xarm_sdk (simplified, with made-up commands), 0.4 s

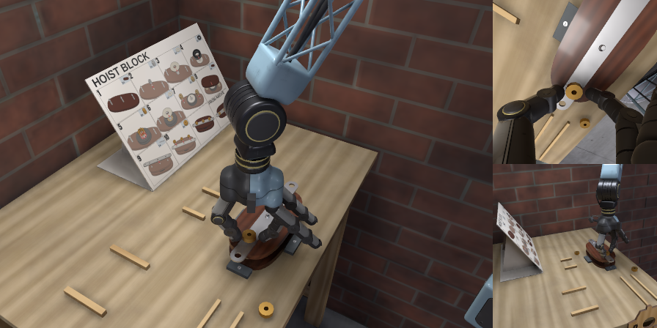R 547 262 78, 0 0 -100, -70 -71 0, 32, tips 0 -28 176, 30 123 159, 0 27 178, -30 124 157. Camera 160 645 688, 56 -54 -63, -68 -73 2
arm.set_servo_cartesian([546.9, 261.7, 77.6, -179.8, -0.1, -44.5])
arm.set_gripper_position(179)
arm.move_thumb(0.0, -28.4, 176.1)
arm.move_index(30.3, 123.0, 158.5)
arm.move_middle(0.0, 27.0, 178.0)
arm.move_ring(-30.3, 124.4, 157.3)

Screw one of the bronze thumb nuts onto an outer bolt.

arm.set_servo_cartesian([548.1, 262.1, 77.0, -179.9, -0.1, -47.7])
arm.set_gripper_position(54)
arm.move_thumb(0.0, -20.2, 176.1)
arm.move_index(30.3, 125.7, 156.0)
arm.move_middle(0.0, 20.1, 178.0)
arm.move_ring(-30.3, 124.3, 157.4)
